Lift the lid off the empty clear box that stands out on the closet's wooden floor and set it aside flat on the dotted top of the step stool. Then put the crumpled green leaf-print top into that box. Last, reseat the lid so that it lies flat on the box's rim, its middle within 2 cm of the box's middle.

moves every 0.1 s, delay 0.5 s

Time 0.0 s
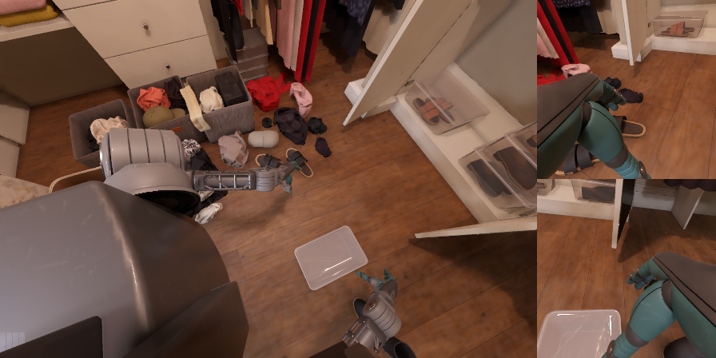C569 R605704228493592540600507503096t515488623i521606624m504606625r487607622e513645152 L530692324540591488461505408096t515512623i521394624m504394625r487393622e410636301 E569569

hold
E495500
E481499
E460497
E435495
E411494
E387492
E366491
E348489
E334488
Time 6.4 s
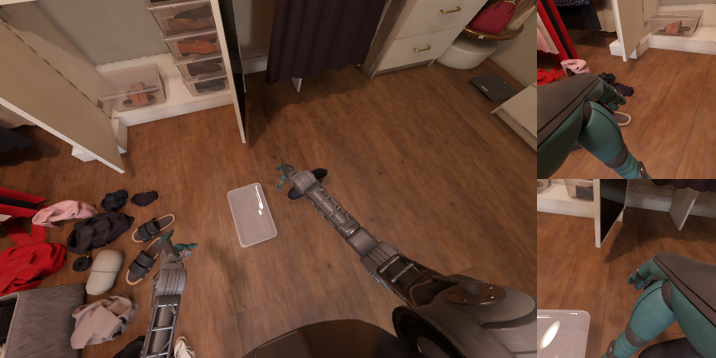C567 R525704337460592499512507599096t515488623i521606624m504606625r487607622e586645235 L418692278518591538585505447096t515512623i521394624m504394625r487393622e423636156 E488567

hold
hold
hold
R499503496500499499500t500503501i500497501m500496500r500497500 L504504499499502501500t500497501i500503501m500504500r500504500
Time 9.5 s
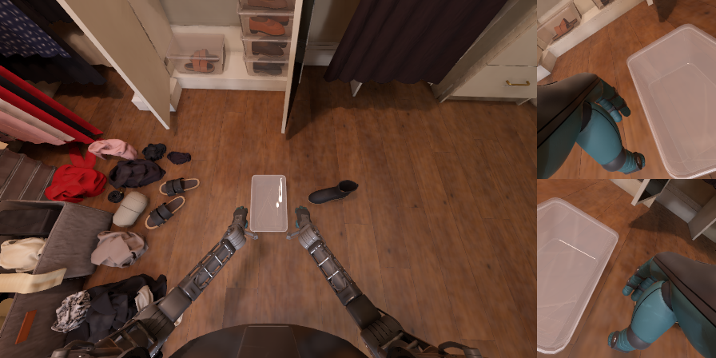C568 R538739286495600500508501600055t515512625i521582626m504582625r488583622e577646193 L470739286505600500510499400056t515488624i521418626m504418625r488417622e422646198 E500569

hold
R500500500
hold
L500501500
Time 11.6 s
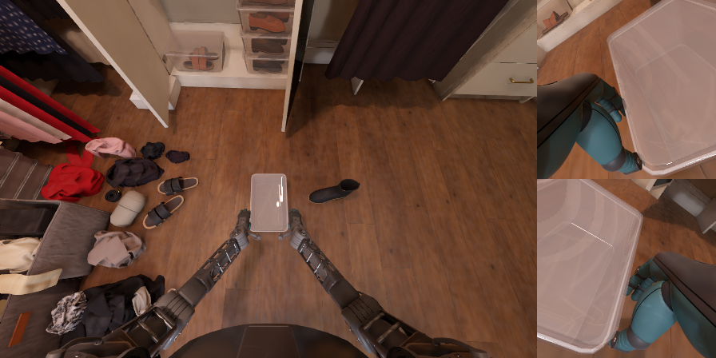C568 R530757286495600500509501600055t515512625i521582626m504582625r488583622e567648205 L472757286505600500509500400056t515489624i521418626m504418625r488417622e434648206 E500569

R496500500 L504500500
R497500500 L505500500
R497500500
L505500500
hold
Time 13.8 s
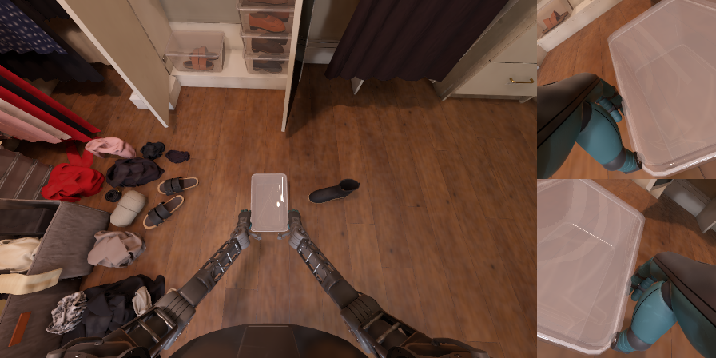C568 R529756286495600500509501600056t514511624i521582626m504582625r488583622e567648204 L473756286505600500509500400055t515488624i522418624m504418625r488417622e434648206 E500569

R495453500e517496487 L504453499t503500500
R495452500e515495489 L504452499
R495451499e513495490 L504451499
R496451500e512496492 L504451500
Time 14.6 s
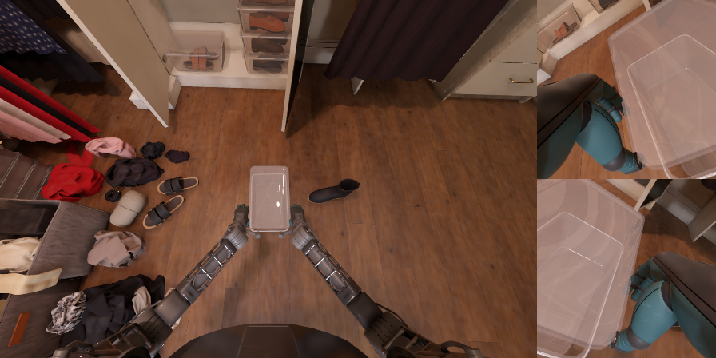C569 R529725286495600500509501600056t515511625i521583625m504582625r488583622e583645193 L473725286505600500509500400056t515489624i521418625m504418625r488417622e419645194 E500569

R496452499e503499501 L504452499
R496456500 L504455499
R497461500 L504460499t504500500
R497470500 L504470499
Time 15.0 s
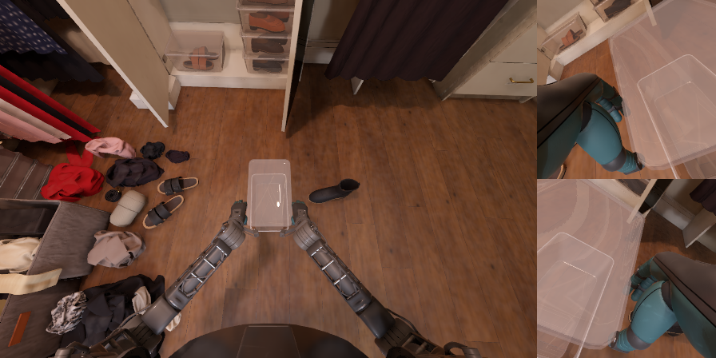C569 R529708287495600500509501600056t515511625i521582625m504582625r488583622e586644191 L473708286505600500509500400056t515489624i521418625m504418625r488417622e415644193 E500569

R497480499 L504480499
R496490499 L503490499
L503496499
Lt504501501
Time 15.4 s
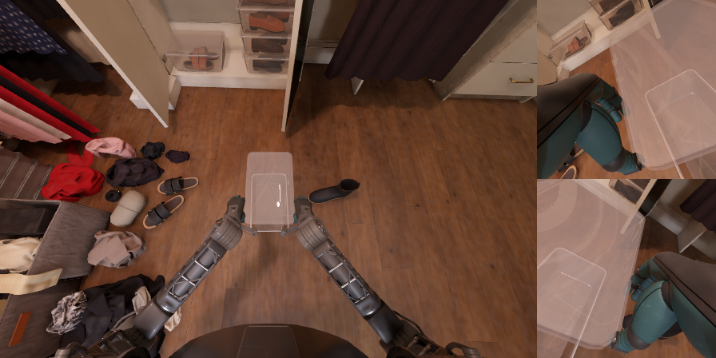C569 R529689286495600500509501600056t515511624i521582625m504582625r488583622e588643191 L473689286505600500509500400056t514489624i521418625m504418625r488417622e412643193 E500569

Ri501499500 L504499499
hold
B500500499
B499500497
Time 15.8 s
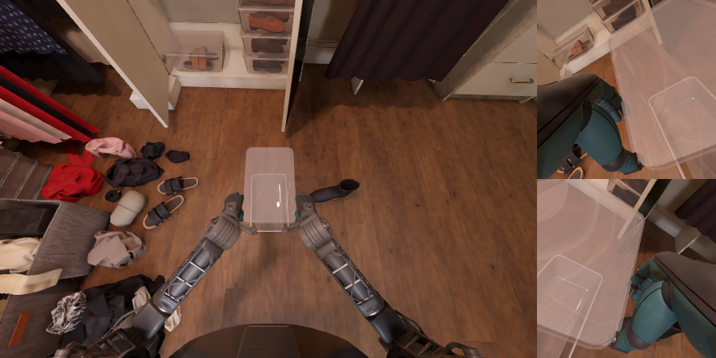C568 R529680286495600500509501600056t515511624i521582625m504582625r488583622e588643192 L473680286505600500509500400056t515488624i521418625m504418625r488417622e413643193 E500569

Lt505500500 B499500494
Ri502500500 Li502501501 B500499492
R497499499t505499500 Lt505499500 B501499490
B500499488
Li502501500 B500499486
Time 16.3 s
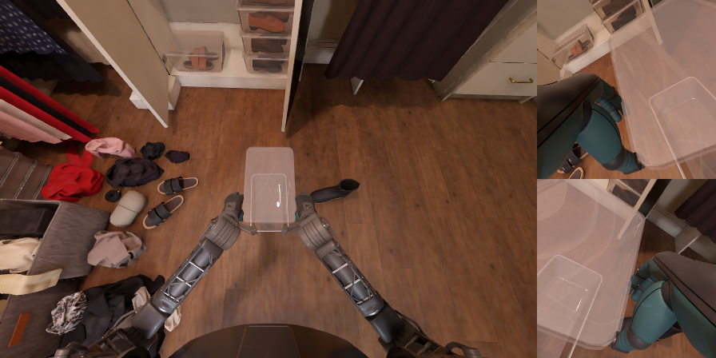C568 R529680287495600500509501600056t515511624i521582625m504582625r488583622e588643192 L473680286505600500509500400057t514489625i521418625m504418625r488417622e413643193 E500569

Lt502498500i501500500 B500498485
Lt501493499i500502499m500502499 B500498484
Ri502501500 B500498484
Rt504500500 Lm500501500 B500498484
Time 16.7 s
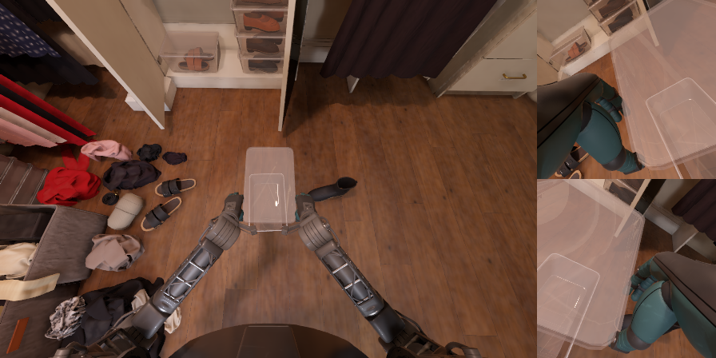C569 R529680286495600500509501600056t515511624i521582625m504582625r488583622e588643192 L473680286505600500509500400056t515489625i521417626m504418625r488417622e413643193 E500569

Ri501501500 Lt502499500i501503500 B500498485
Lt502501500 B500498485
Lt502502501i501502500m500499500 B500498487
Rt503500500 B500498489
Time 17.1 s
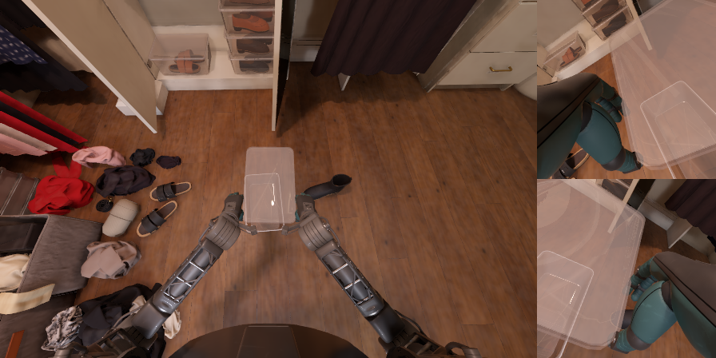C569 R529680286495600500509501600056t516511624i521582625m504582625r488583622e588643193 L473680286505600500509500400053t513486624i520417625m504419625r488417622e413643193 E500569

B500498491
Lt503501500 B500499492
Li502501500 B500499495
Rt503499500
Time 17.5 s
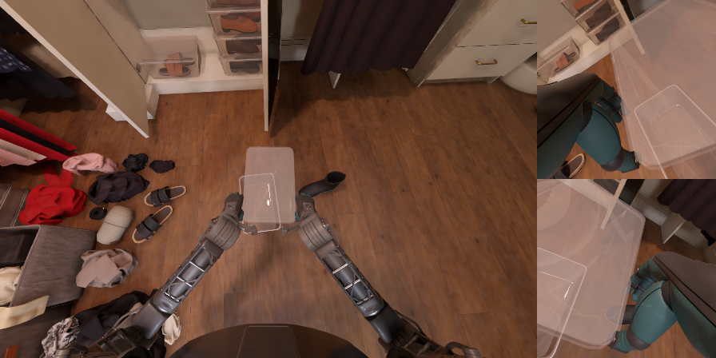C568 R529680286495600500509501600056t516511624i521582625m504582625r488583622e588643192 L473680286505600500509500400052t512485624i519418625m504419625r488417622e413643193 E500569

B500500498
Rt502499500 B500499495
R497500500 B500498490
B501497486
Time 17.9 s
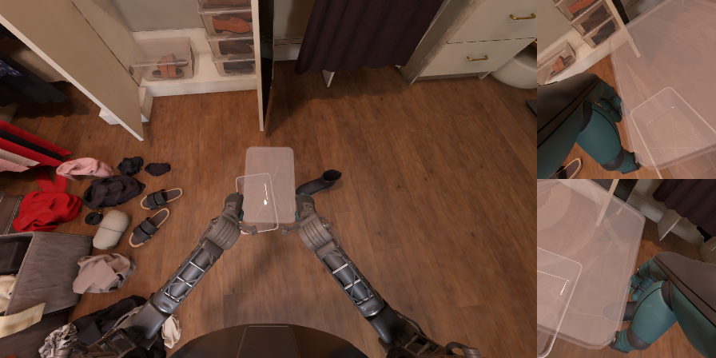C568 R529680286495600500509501600056t516512624i521582625m504582625r488583622e588643192 L473680286505600500509500400054t512487624i519418625m504418625r488417622e413643194 E500569

B501497481
B500496477
B500494473
B501493469
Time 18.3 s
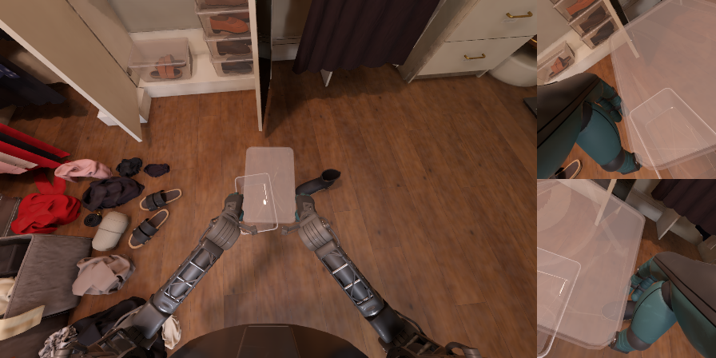C568 R529680286495600500509501600056t515511624i521582625m504582625r488583622e588643192 L473680286505600500509500400054t512487624i520418625m504418625r488417622e413643193 E500569

B502492465
B502490461
B503488457
B504487453
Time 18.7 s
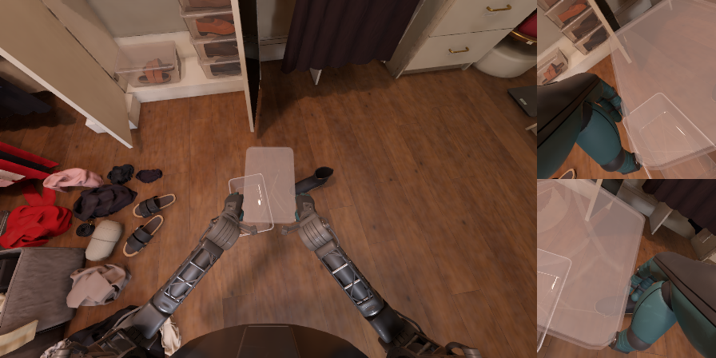C568 R529680287495600500509501600056t515511624i521582625m504582625r488583622e588643193 L473680286505600500509500400054t512487624i520418625m504418625r488417622e413643193 E500569

B505485449
B505482446
B507480443
B510479439
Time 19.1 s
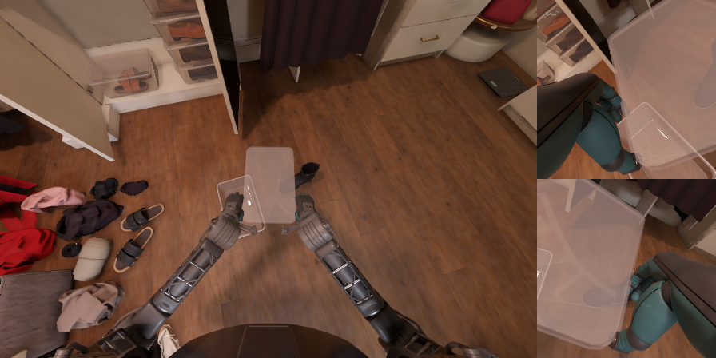C568 R529680286495600500509501600056t515511624i521582625m504582625r488583622e588643192 L473680286505600500509500400054t512487624i520418625m504418625r488417622e413643194 E500569

B512477436
B513474433
B516472430
B519471427
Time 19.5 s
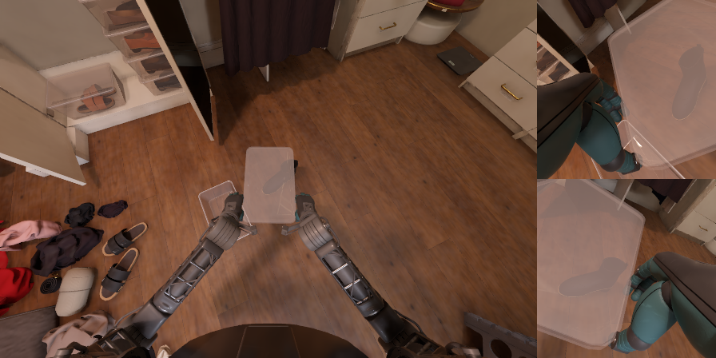C569 R529680286495600500509501600056t515511624i521582625m504582625r488583622e588643192 L473680286505600500509500400054t512487624i520418625m504418625r488417622e413643194 E500569

Rt503499501 B523470424
B526469422
Ri501500500 B530467420
B534467418
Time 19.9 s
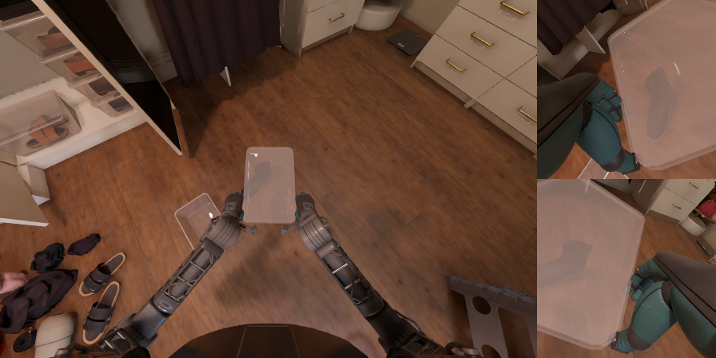C569 R529680286495600500509501600056t515511624i521582625m504582625r488583622e588643192 L473680286505600500509500400054t512487624i520418625m504418625r488417622e413643194 E500569

Rt503499500 B538468416
Rt501504500i500497500m500499500 B541469415
Rt501508499i500495500m500497499 B545470413
Rt501509499 B548472412
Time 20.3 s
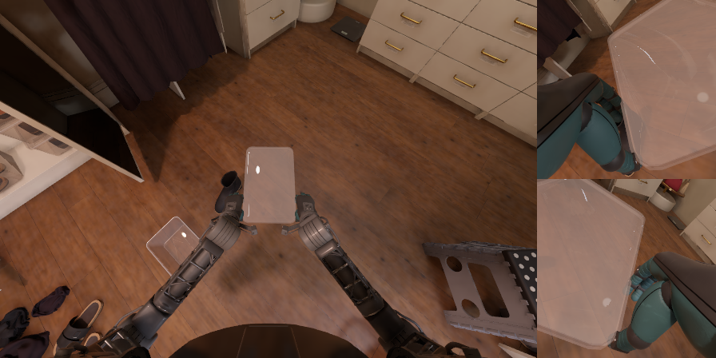C568 R529680286495600500509501600057t515511625i521582625m504582625r488583622e586643193 L473680286505600500509500400054t512487624i520418625m504418625r488417622e412643189 E500569

Rt502506499i501497500m500499500 B551475411
Rt502502500i501499500m500501500 B554478410
Rt502499500i501500500 B557480409
Rt502498500m500501500 B559484408
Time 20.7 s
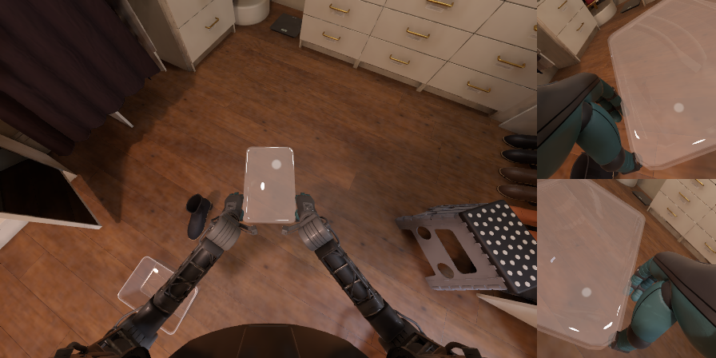C569 R529680286495600500509501600053t514513625i520581625m504581625r488583622e588643192 L473680286505600500509500400054t513487624i520418625m504418625r488417622e413643194 E500569

Rt502497500i501500500 B559488408
Rm500501500 B559492409
Ri501501500 B559497409
Rt502498500 B558501409
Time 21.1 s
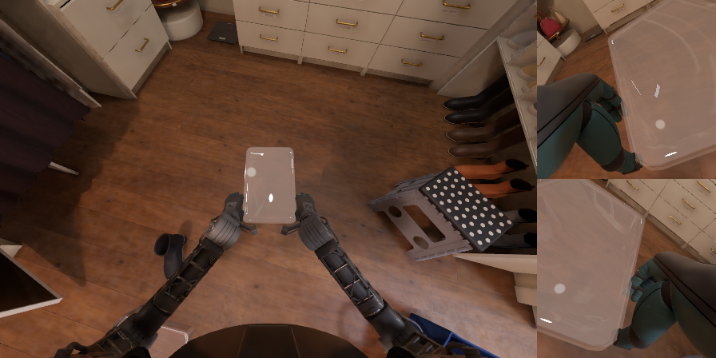C569 R529680286495600500509501600049t513517624i520580625m504580625r488583622e588643192 L473680286505600500509500400055t513488624i520418625m504418625r488417622e413643194 E500569

B557503409
B554507410
B551511411
B548513413
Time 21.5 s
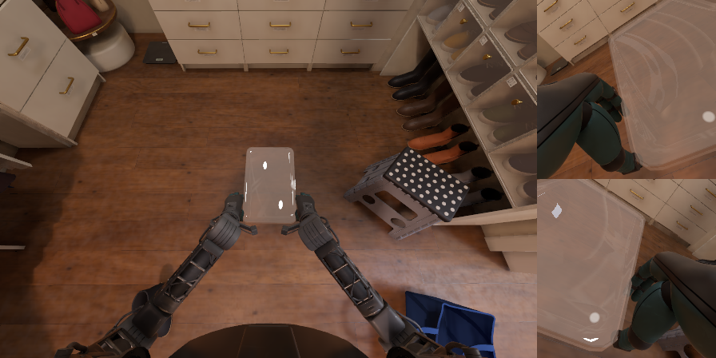C568 R529680287495600500509501600051t513515624i520580625m504581625r488583622e588643192 L473680286505600500509500400055t513488624i520418625m504418625r488417622e413643188 E500569

B545515414
Rt502498500 B542518416
B538519417
B534519419
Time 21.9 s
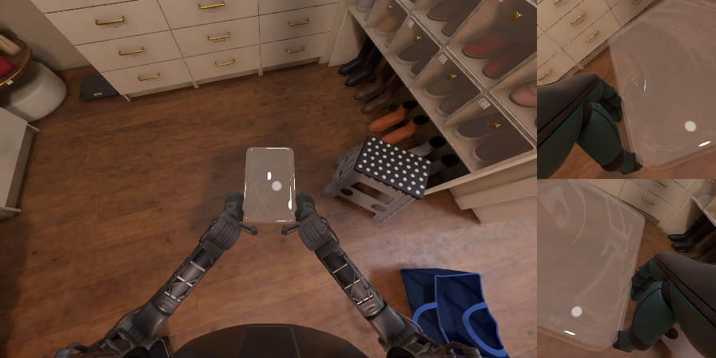C568 R529680287495600500509500600052t513514624i520581625m504582625r488583622e587643192 L473680287505600500509500400055t513488624i520418625m504418625r488417622e413643193 E500569

B529519422
B526519424
B522519426
B519518429
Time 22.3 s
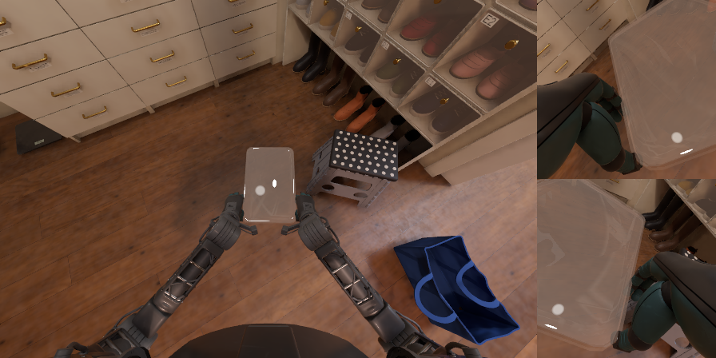C568 R529680286495600500509501600052t513514624i520581625m504582625r488583622e589643193 L473680286505600500509500400055t513488624i520418625m504418625r488417622e414643189 E500569

B516517432
B514515435
B511514438
B509512442
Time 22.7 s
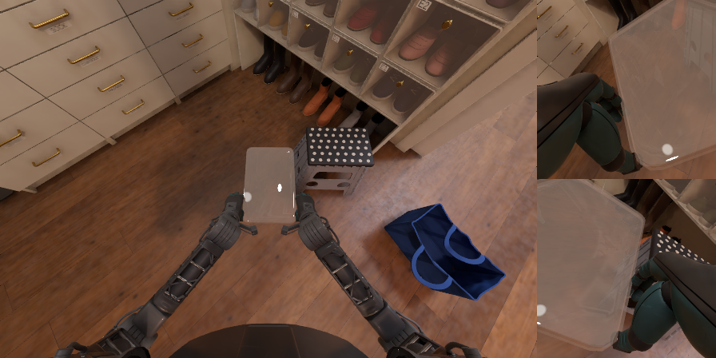C568 R529680286495600500509501600053t513513624i519581625m504582625r488583622e589643193 L473680286505600500509500400055t513488624i520418625m504418625r488417622e414643190 E500569

B507511445
B505510448
B504508452
B504506456
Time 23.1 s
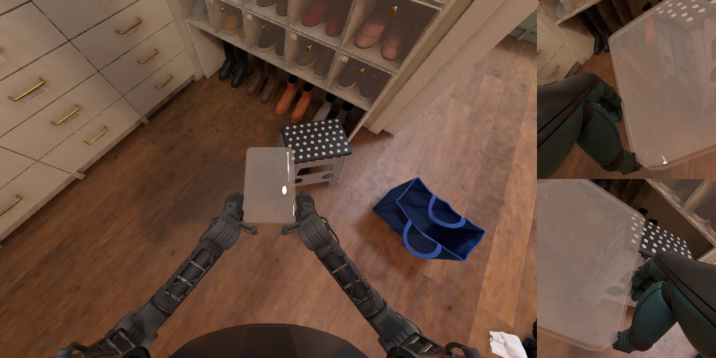C568 R529680287495600500509501600053t513513624i519581625m504582625r488583622e588643192 L473680286505600500509500400055t513488624i520418625m504418625r488417622e413643193 E500569

B503505460
B502505463
B501504467
B501503472
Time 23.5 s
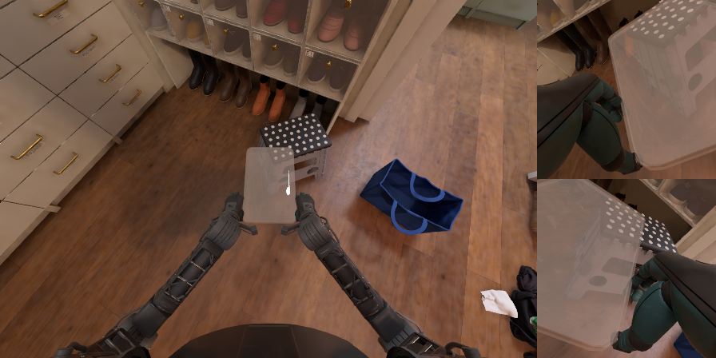C568 R529680286495600500509501600053t513513624i519581625m504582625r488583622e588643193 L473680286505600500509500400055t513488624i520418625m504418625r488417622e413643192 E500569

B501501476
B500501480
B500501484
B500501489
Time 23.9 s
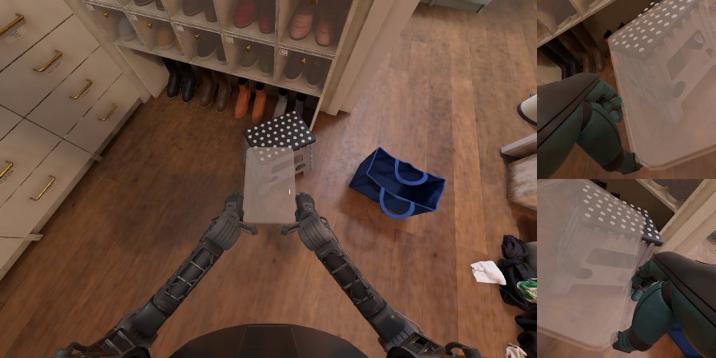C568 R529680287495600500509501600053t513513624i519581625m504582625r488583622e588643192 L473680286505600500509500400055t513488624i520418625m504418625r488417622e413643193 E500569

B500500494
hold
hold
R500500502500500500500 L501500502500500500500
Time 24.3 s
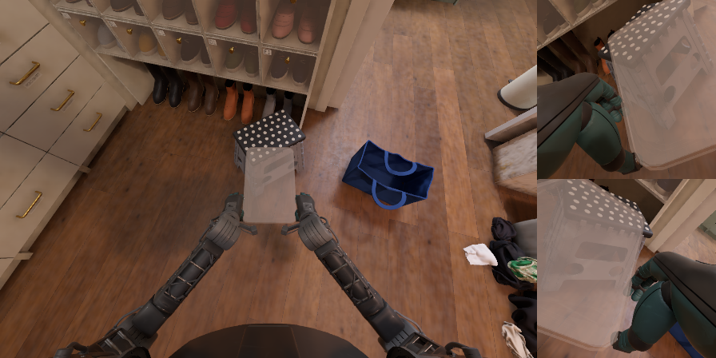C568 R529680287495600500509500600053t513513624i519581625m504582625r488583622e588643192 L473680286505600500509500400055t513488624i520418625m504418625r488417622e413643193 E500569

R497500505 L501500505
R493501512 L502500511
R491501523500499500500 L500501522500500500500
R491501534500498500500t502500501i501497500m500496500r500489500 L498502532500499500500
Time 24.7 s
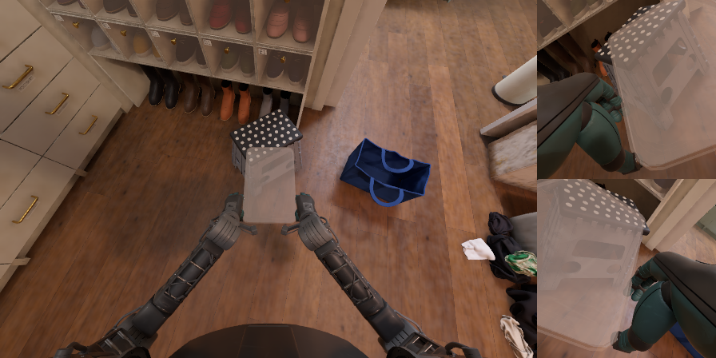C568 R529680286495600500509501600053t513513624i519581625m504582625r488583622e588643192 L473680286505600500509500400055t513488624i520418625m504418625r488417622e413643194 E500569

R490502545 L497501541
R489502550500498500500t503499500i502501500m500501500r500502500 L496502546501499499500
R488502552t503501500i502498500m500499500r500501500 L495502548501499499500
R488502552501497500500t503499500i502502500m500503500r500508500e487498547 L495502548500499500500
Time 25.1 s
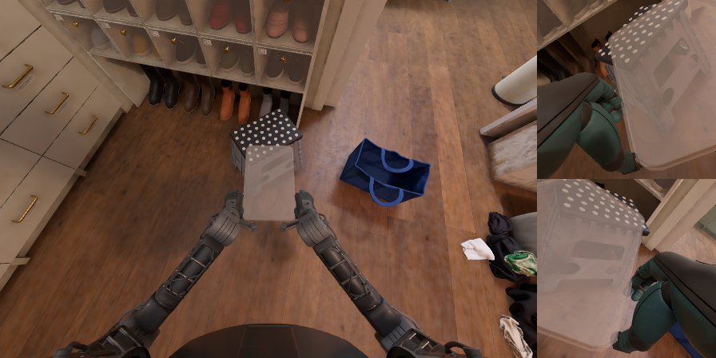C569 R528680290495600500510501600053t512513624i519581625m504582625r488583622e586644194 L473680289505600500510499400054t512488624i520418625m504418625r488417622e414644196 E500569

R488503551t503501500i501497500m500499500r500501500e497492552 L495502549500499500500
R489503552501498501500t503499500i501502500m500503500r500504500e497489553 L496503549
R489503552500498501500e497485552 L497503548501499500500
R488505550500497501500e497481552 L495505547501499500500
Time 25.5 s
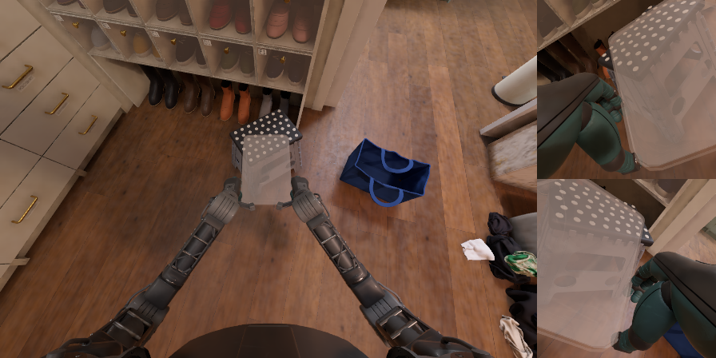C568 R525681308495600499508501600052t512513624i519581625m504580625r488578622e580647208 L469682306505600500512499401054t512488624i520418625m504418625r488417622e417645206 E500569

R488509547e495479547 L495509544501499499500
R490514543501498500500e486482538 L497514540e508490532
R491518535e481487527 L499518532501500500500e501488530
R492521526 L499521524501500500500e499489524
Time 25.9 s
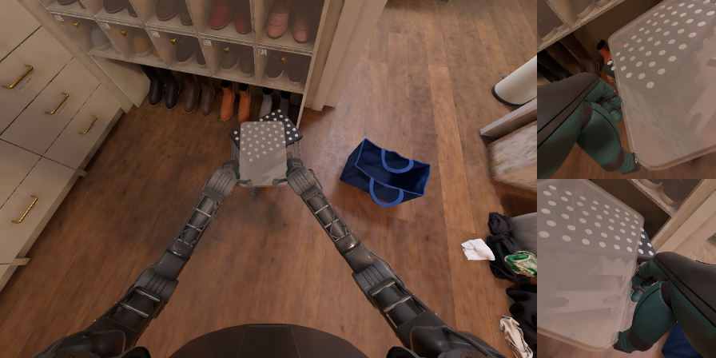C568 R521683329495600499505501600053t512513624i519581625m504581625r488581622e576644228 L466683326505600500514499401054t512488624i520418625m504418625r488417622e421645222 E500569

R493519515 L500520514e503493515
R495516508501499500500 L502517507e506497507
R497513503 L505513502e505500503
R497509500 L505509500
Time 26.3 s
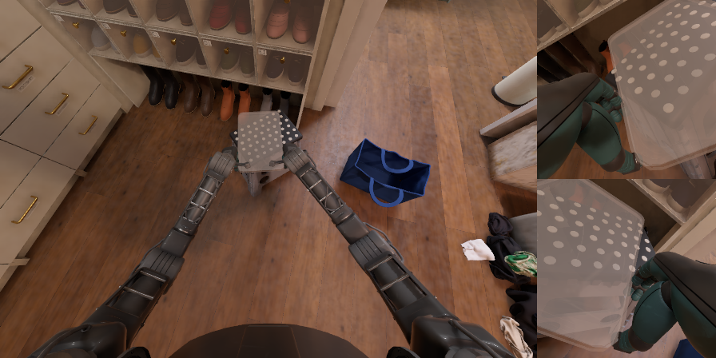C568 R518689349495600499503501600054t512513624i519581625m504582625r488582622e572635250 L463689345505600500516499401054t513488624i520418625m504418625r488417622e424640239 E500569

R497505500 L504504500
L503502500500500500500
hold
hold
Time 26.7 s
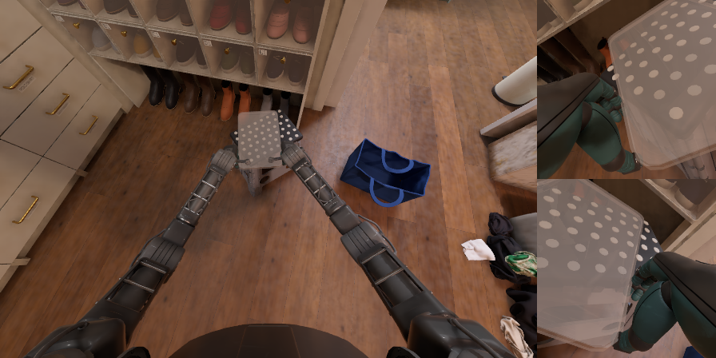C568 R517696354495600499502501600054t512513624i520581625m504582625r488582622e568633253 L461696349505600500517499401055t513488624i520418625m504418625r488417622e425638243 E500569

hold
R498501499t503499501 L501501499
R501500499t503498501m500501501r500502500 L498501499t502502500i501499500m500498500r500499500
R506499499t503496501i501503501m500503501r500503500 L494499498t502504500i501497500m500497500r500497500
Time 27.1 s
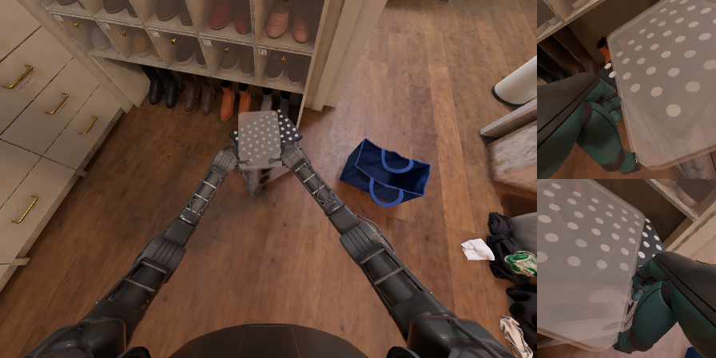C568 R517697354495600500502500600054t512513624i519581625m504582625r488582622e567633253 L461697350505600501517500402055t513488624i520418625m504418625r488417622e426638243 E500569

R511496497t502495500i501504500m500504500r500504500 L489496496t501505500i501496500m500496500r500496500
R514487493i501504500 L487487491
R515478487 L488478484
R514472477i500501500 L490472475
R513472468 L491471467
R512474459 L492474458
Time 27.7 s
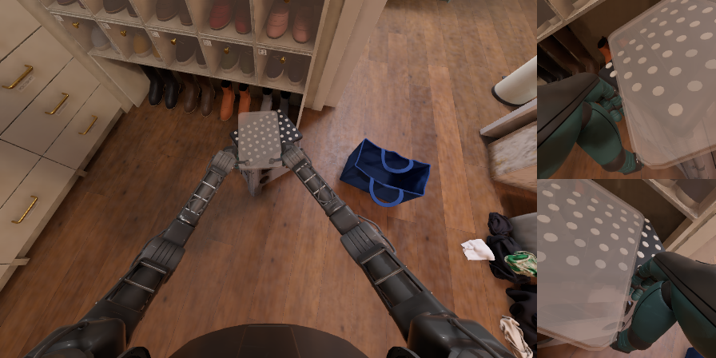C568 R518697354495600500502500600057t514511625i520583625m504584626r487584622e568633253 L461697349505600501517500401057t514489624i521417625m504417625r488416622e425638242 E500569

R512478455499500501500 L490479452499499500500e475502465
R512484455500500502500e531504468 L486486450497496500500e476501463
R513490458500500503500 L482492450495493499500e479500463
R513494462501499503500 L478496451494491498500
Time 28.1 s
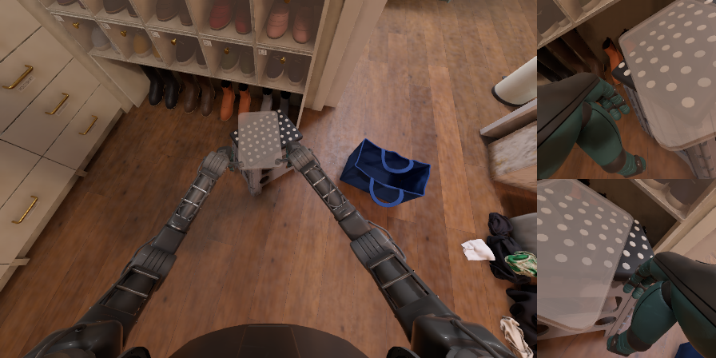C568 R524687347495600500502500600064t515507624i521586625m504587625r487587622e579637245 L455687342505600501517500401064t515493624i521414625m504414625r488413622e416640233 E500569

R513496465501499504500 L475499451493489498500
R512497466501499505500 L473501451493488499500
R512498466501500505500 L473501451493488499500
R513498465501500504500 L473501451492488498500
